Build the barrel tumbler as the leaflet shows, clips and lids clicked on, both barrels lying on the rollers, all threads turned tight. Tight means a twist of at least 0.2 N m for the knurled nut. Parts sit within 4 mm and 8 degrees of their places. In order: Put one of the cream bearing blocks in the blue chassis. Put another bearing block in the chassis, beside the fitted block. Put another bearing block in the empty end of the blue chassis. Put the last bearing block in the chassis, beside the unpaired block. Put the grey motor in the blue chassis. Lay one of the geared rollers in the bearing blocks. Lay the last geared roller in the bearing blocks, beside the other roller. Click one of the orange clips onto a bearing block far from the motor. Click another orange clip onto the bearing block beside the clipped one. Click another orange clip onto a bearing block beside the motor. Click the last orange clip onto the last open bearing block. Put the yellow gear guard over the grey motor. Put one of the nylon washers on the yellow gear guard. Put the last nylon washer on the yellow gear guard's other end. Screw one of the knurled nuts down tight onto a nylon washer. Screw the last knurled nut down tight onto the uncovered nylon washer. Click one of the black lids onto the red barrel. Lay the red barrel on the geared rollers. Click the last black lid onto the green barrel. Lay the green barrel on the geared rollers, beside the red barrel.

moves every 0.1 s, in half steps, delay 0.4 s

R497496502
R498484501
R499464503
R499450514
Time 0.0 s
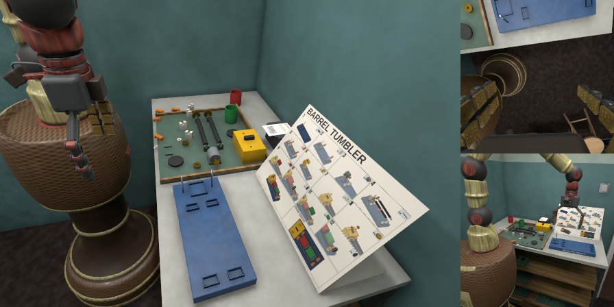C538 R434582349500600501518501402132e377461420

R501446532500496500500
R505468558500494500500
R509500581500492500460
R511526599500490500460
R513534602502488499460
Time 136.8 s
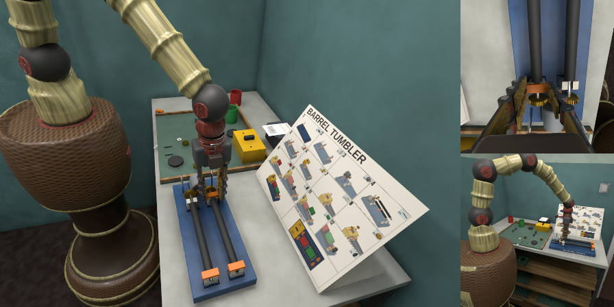C538 R491630370500600500405500470039e417497411

hold
R499476503
R498452504
R493428511499494498500
R483420526500488500500
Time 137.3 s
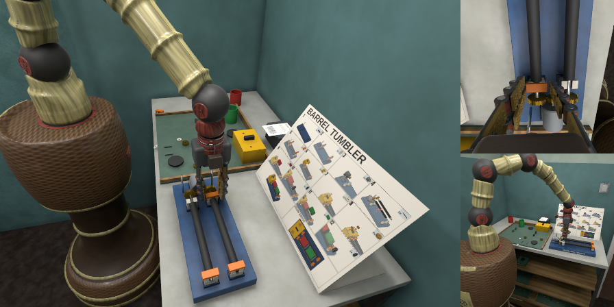C538 R490630370500600500405500470043e417498411

R473424552500476500500
R463440574500464500508
R454466591499456503500
R450486598499452503500
R449500601501450502500
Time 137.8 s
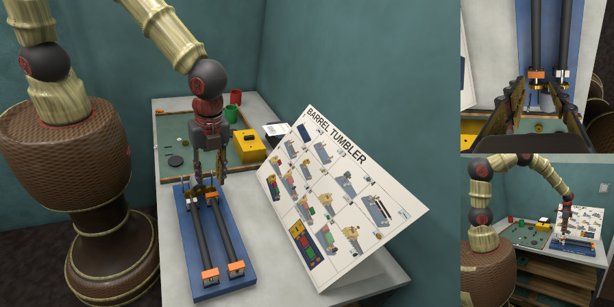C538 R488614375501600500408501461043e409488417

R449500601501450502500
R449500601501450502500
R447500602501450502500
R447500602503450501500
R449500601503450501500e455492534
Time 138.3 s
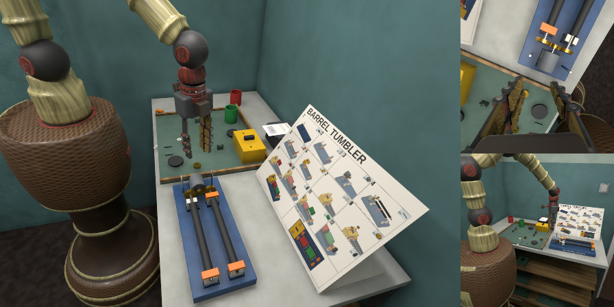C538 R476611400500600499432500426051e395480430

R448502599501450502500e457494529
R448502599501450502500e460494527
R449500601503450501500e462492523
R449500601503450501500e465494519
R448500599501452502500e467496515
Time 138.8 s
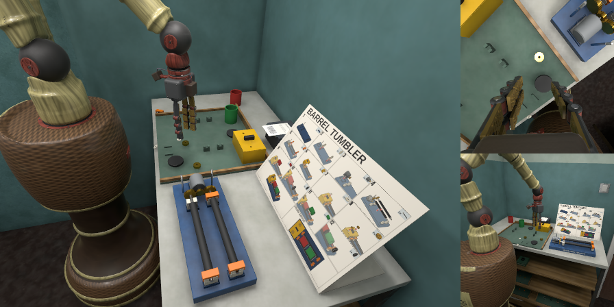C538 R463611426501600499471499404051e382476439

R448500599502452503500e472498512
R449502601504450502500e476498510
R451502600504450502500e478498511
R448502599503450501500e483500510
R448500599503450501500e487500510
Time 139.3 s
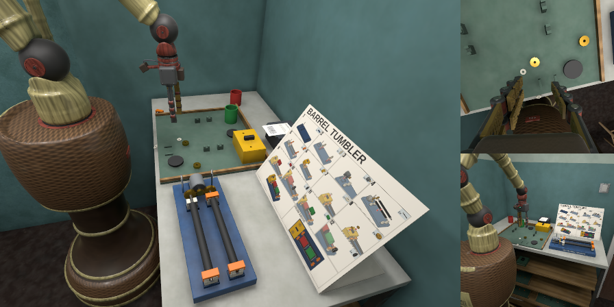C538 R450612453500600498515498401051e371474444

R448500599504450502500e495500510
R451500600504450502500e501502513
R451500600504450502500e505502516
R451500600504450502500e508502521
R448504599504450502500e512504528
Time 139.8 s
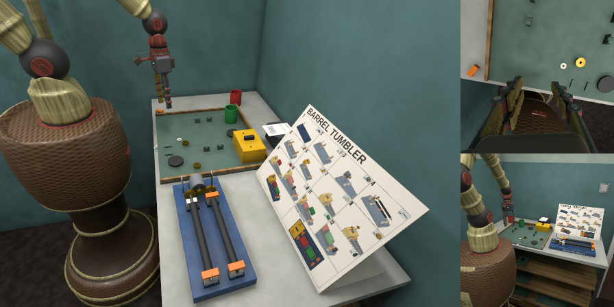C538 R437612479501600498557498418051e366474446

R449512597504452502500e517508532
R456528585503458501500
R464546568503464501500
R474560546504476502500
R484566528504486502500
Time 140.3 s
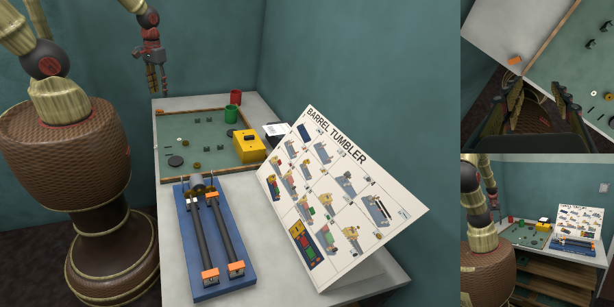C538 R424614505501600498587499451051e368475452

R493558511
R497544502503496501500
R497522499
hold
R499498498
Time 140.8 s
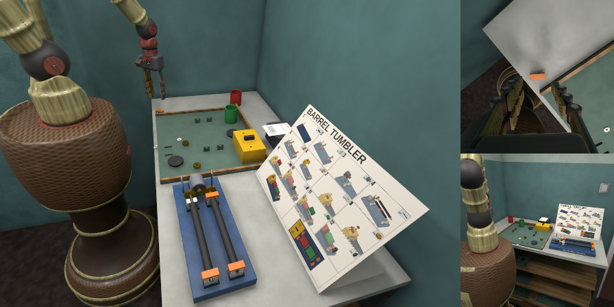C538 R418629516500600499595500469051e375481464

hold
hold
hold
R500496496
hold
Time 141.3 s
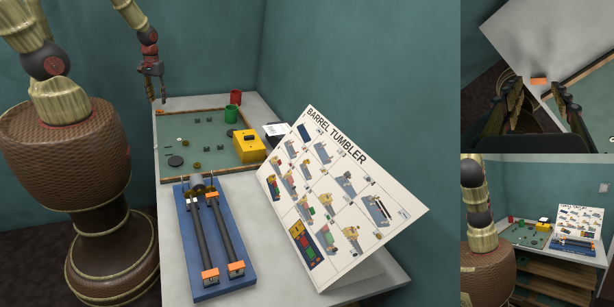C538 R418632516500600499595500470051e376482466

R500496496
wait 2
R499498498
R498506497e512496516
R500522496e519502524
R499536494e523514526
